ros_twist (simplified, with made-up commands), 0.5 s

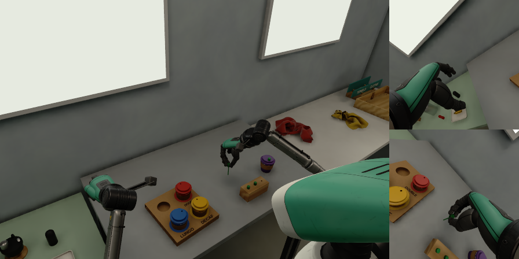R 553 -214 163, 0 0 -100, 97 25 0, 5, tips 15 35 124, 23 54 125, 6 55 126, -10 42 58, -22 40 53. L 588 262 212, 34 3 -94, -94 -7 -34, 80, tips 15 1 124, 24 -94 125, 7 -94 125, -10 -40 66, -22 -39 59. Base. Camera -44 382 852, 69 -49 -54, -56 -82 3

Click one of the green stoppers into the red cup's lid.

right_twist: {linear: {x: 0.098, y: 0.205, z: 0.008}, angular: {x: 0.00, y: 0.00, z: 0.07}}
right_gripper: {position: 0.000}
right_thumb: {thumb_x: 0.001, thumb_y: 0.004, thumb_z: 0.000}
right_index: {index_x: 0.001, index_y: -0.002, index_z: -0.001}
right_middle: {middle_x: 0.000, middle_y: -0.004, middle_z: -0.002}
right_ring: {ring_x: 0.000, ring_y: 0.002, ring_z: -0.002}
right_little: {little_x: -0.001, little_y: 0.002, little_z: -0.004}
left_twist: {linear: {x: 0.000, y: 0.000, z: 0.000}, angular: {x: 0.00, y: 0.00, z: 0.00}}
left_gripper: {position: 0.080}
left_thumb: {thumb_x: 0.000, thumb_y: 0.000, thumb_z: 0.000}
left_index: {index_x: 0.000, index_y: 0.000, index_z: 0.000}
left_middle: {middle_x: 0.000, middle_y: 0.000, middle_z: 0.000}
left_ring: {ring_x: 0.000, ring_y: 0.000, ring_z: 0.000}
left_little: {little_x: 0.000, little_y: 0.000, little_z: 0.000}
cmd_vel: {linear: {x: 0.000, y: 0.000}, angular: {z: 0.000}}
